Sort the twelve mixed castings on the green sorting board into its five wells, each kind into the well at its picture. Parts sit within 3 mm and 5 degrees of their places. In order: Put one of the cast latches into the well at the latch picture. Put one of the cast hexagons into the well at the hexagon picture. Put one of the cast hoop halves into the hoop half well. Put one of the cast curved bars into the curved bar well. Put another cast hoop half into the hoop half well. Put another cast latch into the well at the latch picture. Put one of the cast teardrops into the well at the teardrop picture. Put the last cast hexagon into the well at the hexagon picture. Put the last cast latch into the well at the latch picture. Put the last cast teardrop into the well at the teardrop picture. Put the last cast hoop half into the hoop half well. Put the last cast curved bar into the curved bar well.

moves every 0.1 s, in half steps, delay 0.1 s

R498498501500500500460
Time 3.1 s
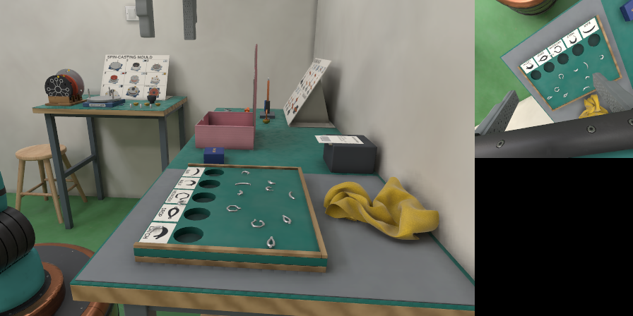C519 R472498392500600500540500592110

R498506496498494496460
R497520490496482488460
R495542482495472482460
R493562474493464479460
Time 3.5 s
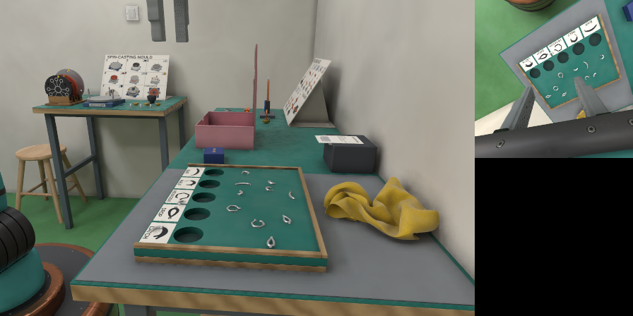C519 R472501391504600499532500595039

R492576468495460478474
R493582465495458478500
R493584465497458477500
R492584464497458477500
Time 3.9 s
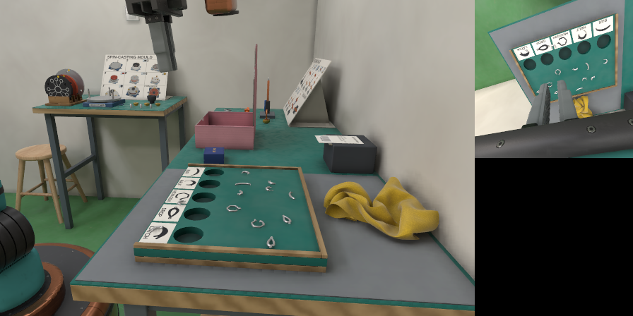C519 R472514385517599499510500600013

R490582464498458476500
R490582464501458477500
R490582464501458477500
R492584464503458476500
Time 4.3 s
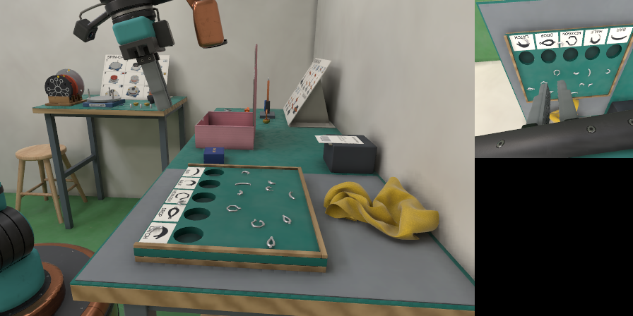C519 R471528379529596505485499599013

R492584464504458478500
R490584464507458478500
R490584464507458480500
R490584464508458482500
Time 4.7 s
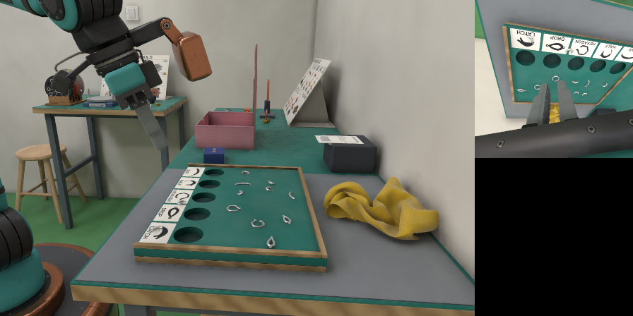C519 R469542374538591516462499592013

R490582464506458486500
R491578466502460492500
R492568472501462497500
R493552479500466500500
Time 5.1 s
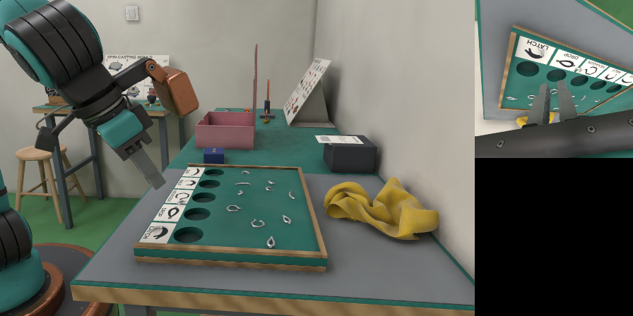C519 R468556368539588528441500581013

R495534487500474500500
R496518493
hold
hold
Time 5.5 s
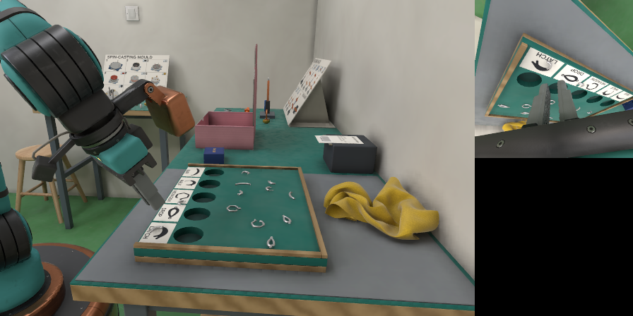C519 R468560366536588532433500574013

hold
hold
hold
R498496501
hold
hold
R498496501
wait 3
R503526505500506500500
R508550507500512500500
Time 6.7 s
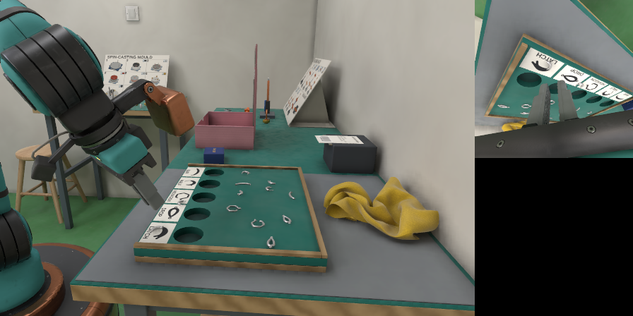C519 R468560366535588532433500574013

R508558507500514500500
R505546504500512500500
R499528503500508500500
R498516501
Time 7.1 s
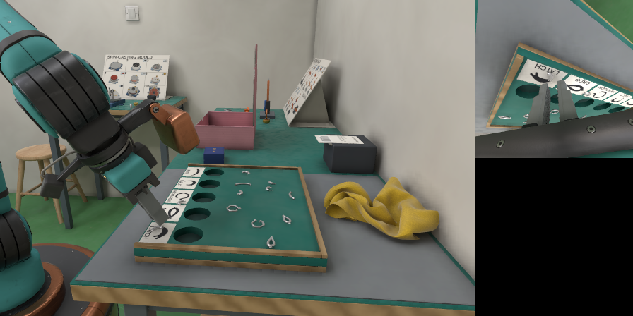C519 R469569367537588530438500578013

hold
hold
hold
R498498501500500500497
hold
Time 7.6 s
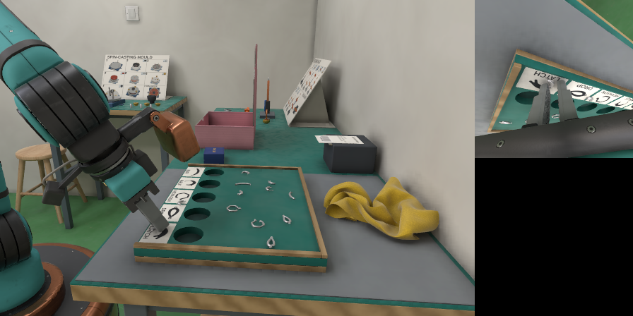C519 R469570367538588529439500579013

hold
R498498501500500500497
hold
hold
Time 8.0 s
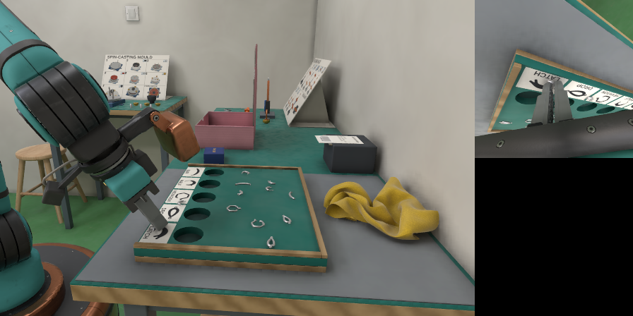C519 R469570367538588529439500579005

R500494500
R500484500
R503474501
R504466500
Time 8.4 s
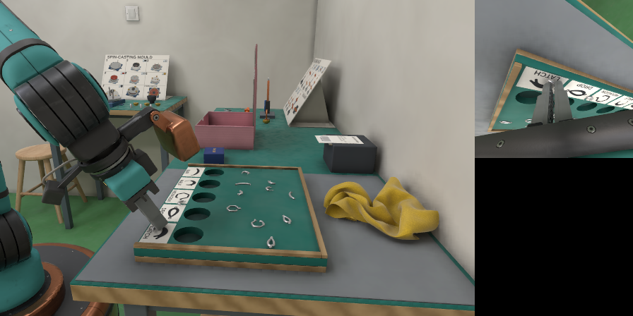C519 R469569367538588529439500579004

R506470499
R504480500
hold
hold
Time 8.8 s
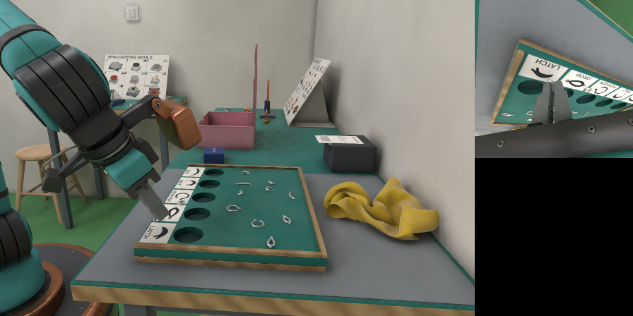C519 R470565366537588529439500579004

hold
R513494495500498500500
R527494488500496500500
R548498479500494500500
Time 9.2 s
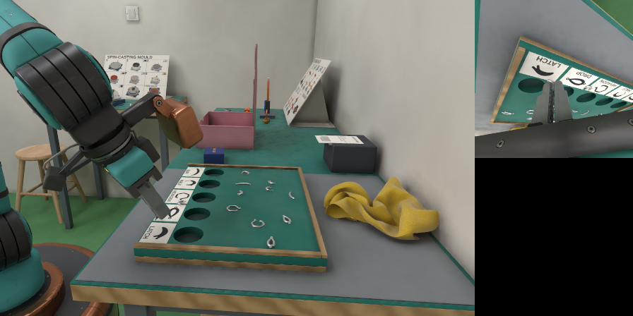C519 R472564366537588530438500579004

R559506475500492500500
R554510478499492498500
R542514482499492498500
R524520489499494498500
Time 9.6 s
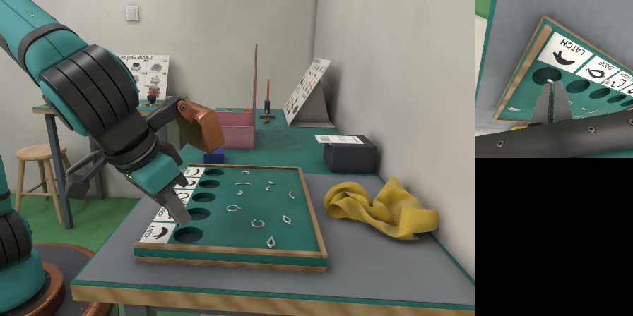C519 R481566362536588531435500576004

R512524496
R503528501500498500500
R498526501
R498520501
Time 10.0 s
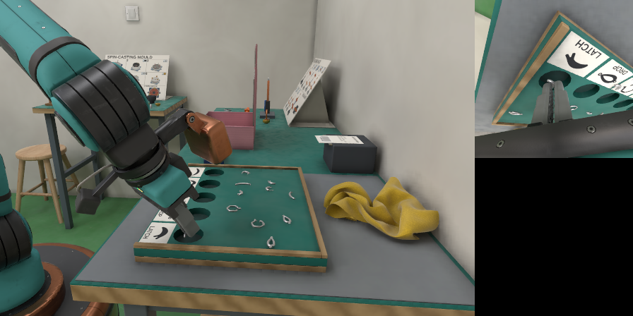C519 R482571361535588532434500575004

R498514501
R498508501
R498504501500500500505
hold
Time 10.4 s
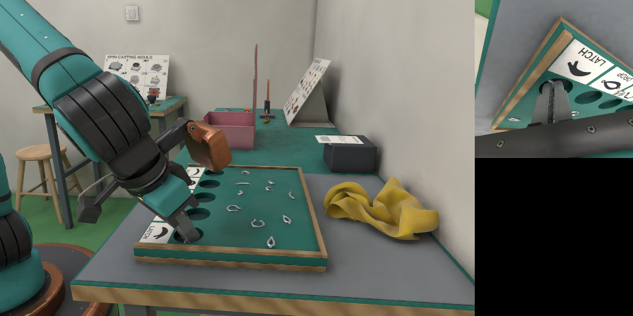C519 R482573361535588532434500575008

hold
hold
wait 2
R498478501
R504458503
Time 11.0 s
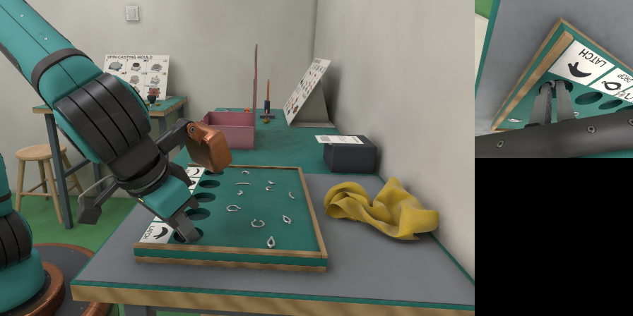C519 R482573361535588532434500575009

R520448507500498500500
R543452513498494501500
R575462521498492501500
R600468526498490501500
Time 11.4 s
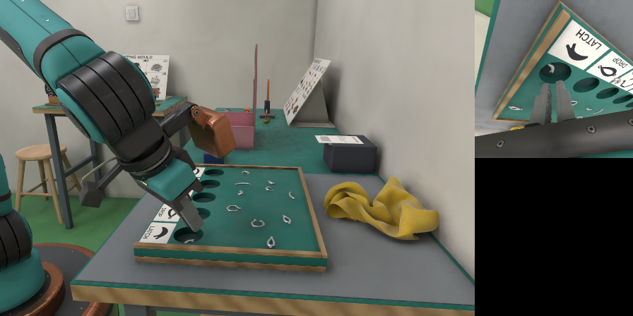C519 R486566362535588532432500574009

R614480530500492500500
R616492531500492500500
R597502528500492500500
R573504522499492498500
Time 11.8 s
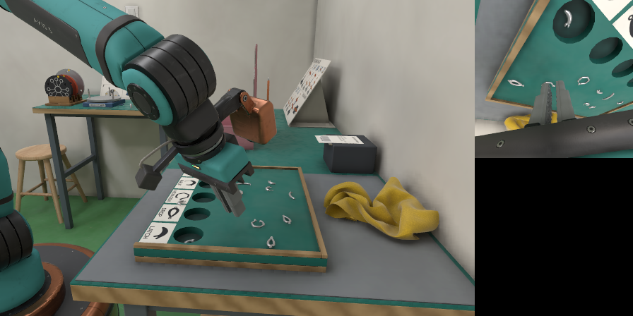C519 R504563367532589533429500570009

R541502512
hold
R504498503
hold
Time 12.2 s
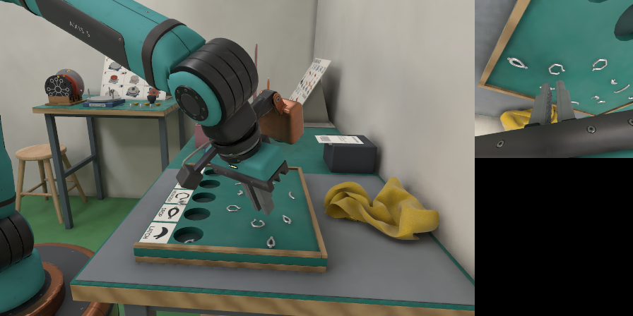C519 R512564369532589534427500568009

hold
R500512500
R500524500
R500532500500502500500
R498530501
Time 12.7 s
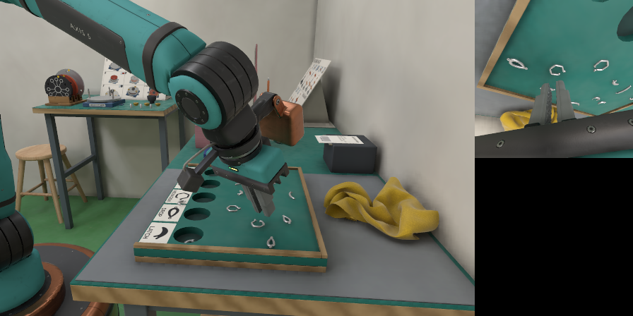C519 R512566369532589534427500568009

R498522501
R498512501
hold
hold
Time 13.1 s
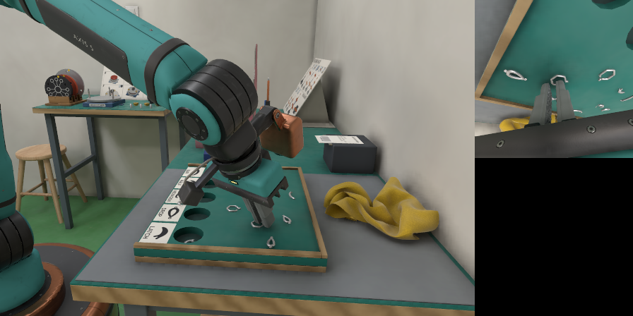C519 R512570369532589534427500569009

R498500501500500500497
hold
R498496501500500500497
R498488501
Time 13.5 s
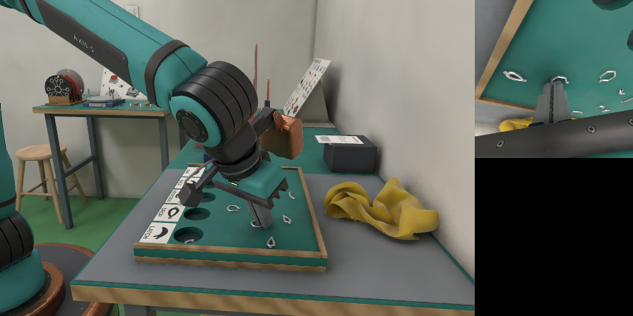C519 R512570369532589534427500569002

R498480501
R496470505500500500508
R491466509
hold
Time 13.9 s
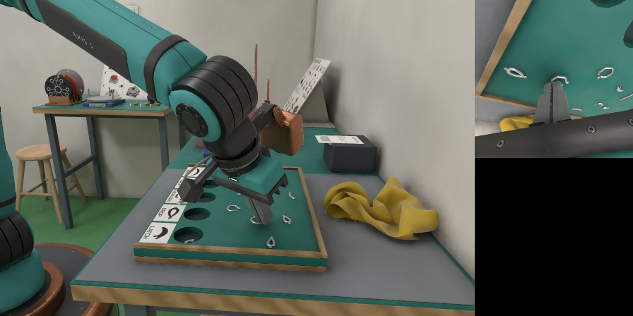C519 R512567369532589534427500569002

R494484506
hold
hold
hold
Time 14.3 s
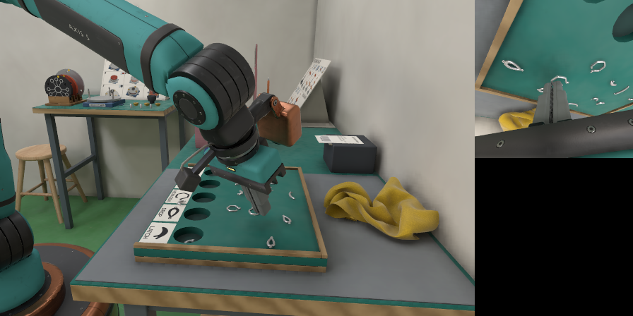C519 R511565370532589534427500569002

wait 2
R481492519500502500500
R463488540500504500500
R436484571500506500500
R417488590500506500500
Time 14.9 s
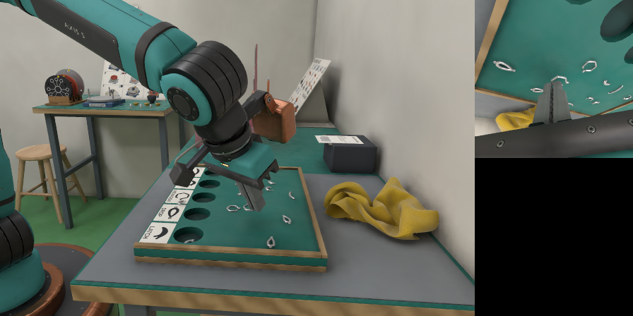C519 R506564375532589533429500570002

R406500605500508500500
R405512606500508500500
R418518589500508500500
R437520565500506500500
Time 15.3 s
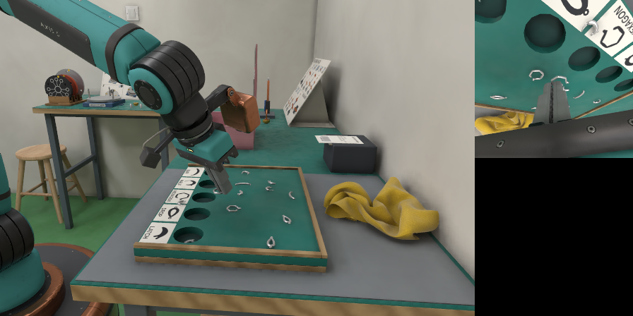C519 R491565392534589531432501573002

R463520538502506499500
R483522518
R492522506
R496518502
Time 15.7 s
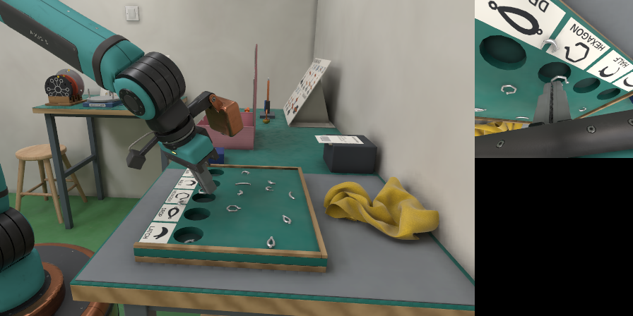C519 R487569397535588531434500575002

R498514501
R498510501
hold
R498502501500500500510
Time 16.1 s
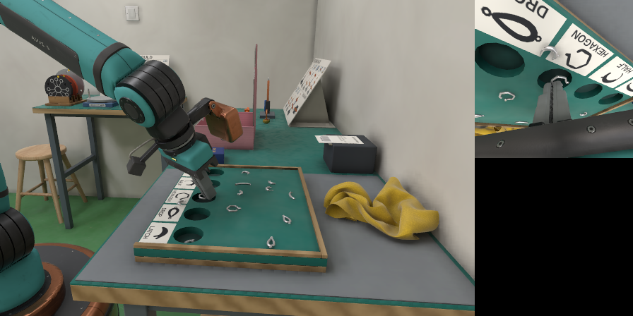C519 R487571397535588531434500575002

R498500501500500500506
R498498501500500500497
hold
hold
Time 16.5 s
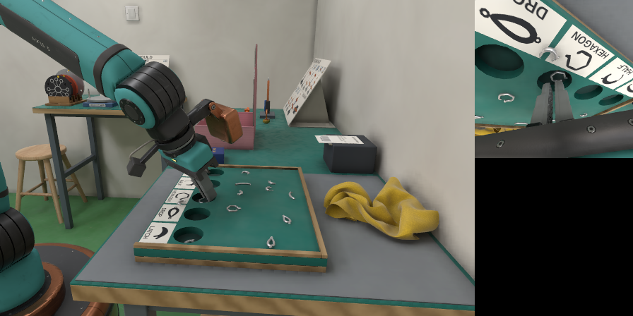C519 R487571397535588531434500575009

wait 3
R499484498
R500472500500498500503
R512466505500490500503
R526468511500478500497
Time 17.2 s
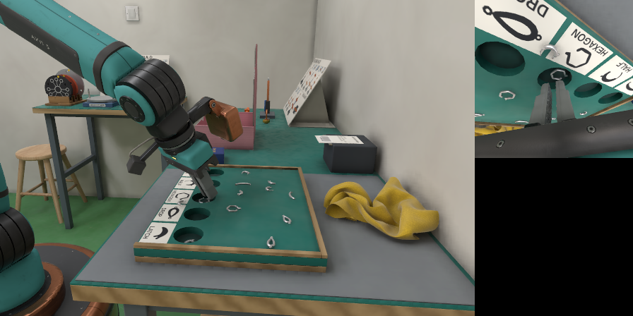C519 R487569397535588531434500575012

R546470518502468499500
R560472522504462498503
R568474525504460498500
R571480527504458498500
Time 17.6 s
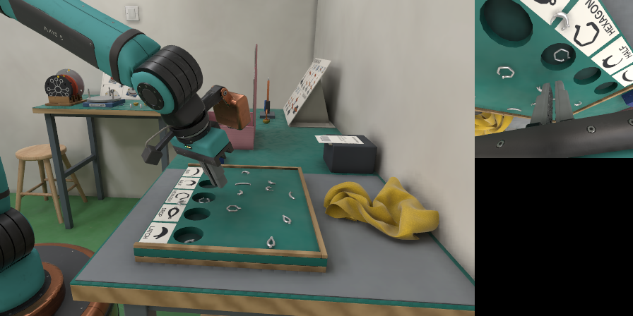C519 R495564399529588537422500562009

R571486527504456498500
R571494527504458498500
R568500525504458498500
R563504525504460498500
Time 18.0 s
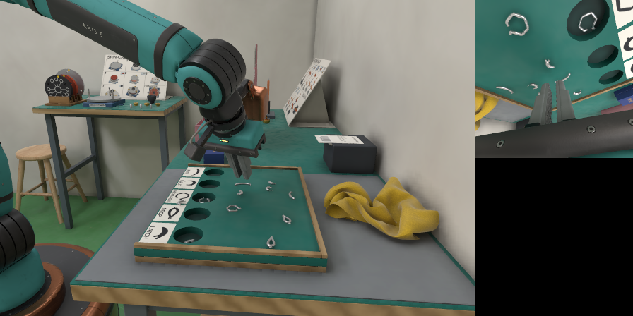C519 R507562404520587545409500541009

R552504520504464498500
R539504513504468498500
R523502508
R509500504502488499500
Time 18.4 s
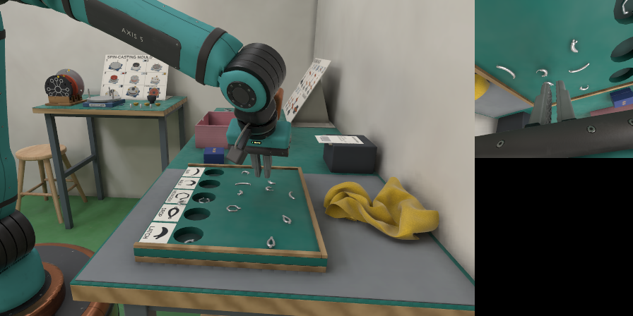C519 R515563407511586549402500522009

hold
hold
hold
R500498500
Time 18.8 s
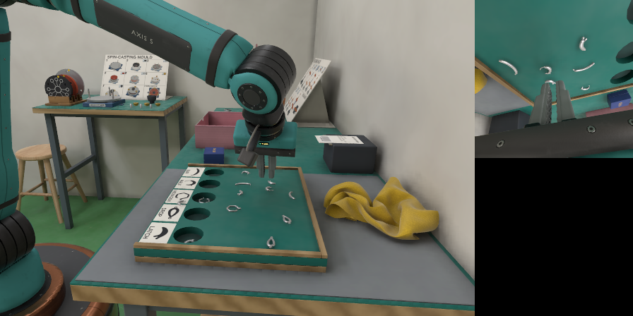C519 R516564407510586550402500519009

hold
R500504500
R497516499
R497526499
R497530499
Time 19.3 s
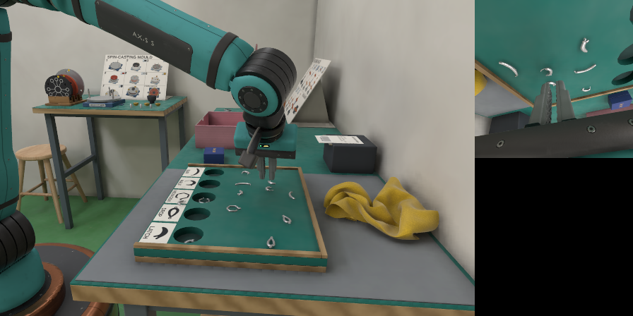C519 R516566407510586550402500519009

R497526499
R498518501
hold
R498502501
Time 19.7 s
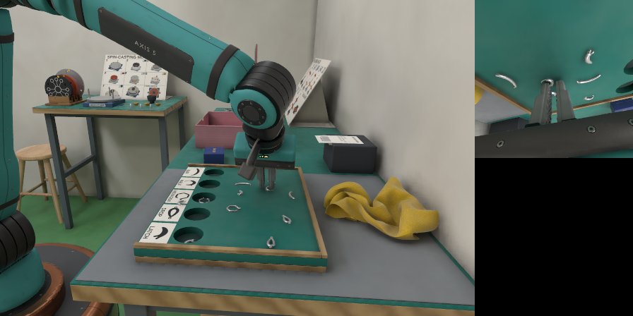C519 R516570407510586550402500519009

hold
R497500499500502500497
hold
hold
hold
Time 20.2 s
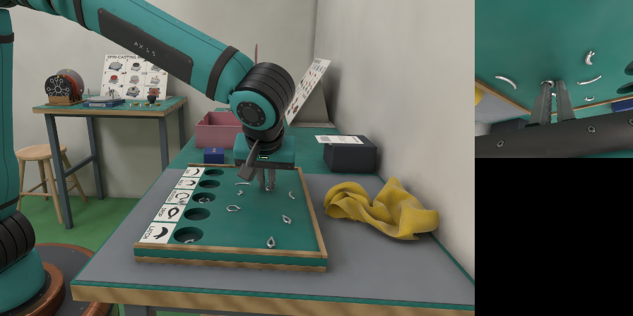C519 R516570407510586550402500520009

hold
hold
R498494501
R498484501
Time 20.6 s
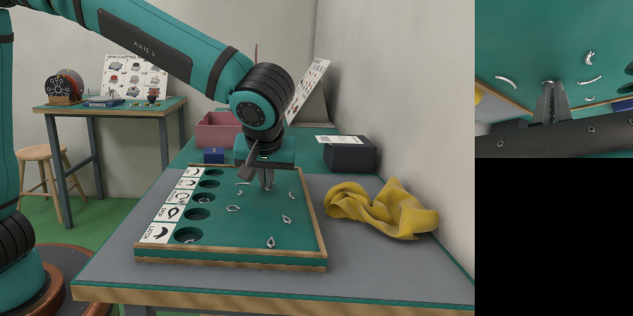C519 R516570407510586550402500520004

R496474502
R490466503
R488470502
R489480501
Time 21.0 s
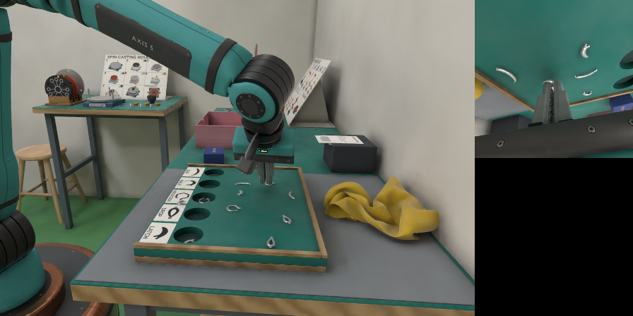C519 R515566407510586550402500520004

hold
hold
R498496501
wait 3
R483496502501512497500
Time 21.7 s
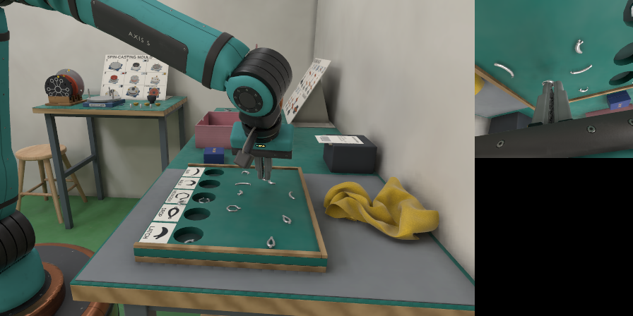C519 R514565408510586550402500520004

R466492505499526494500
R442488511497538490500
R426486515496546488500
R415492516494548489500
